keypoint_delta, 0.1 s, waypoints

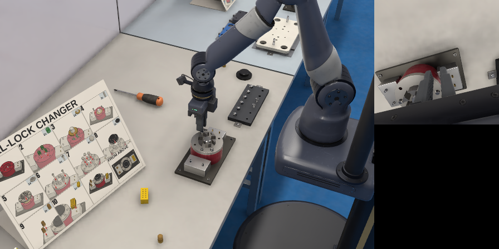R 49 991 1120, 0 100 0, 41 0 91, 16. Base. Camera 1069, 0 66 75, 100 0 0

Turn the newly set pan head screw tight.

R520501492497499495502499503 B500500500
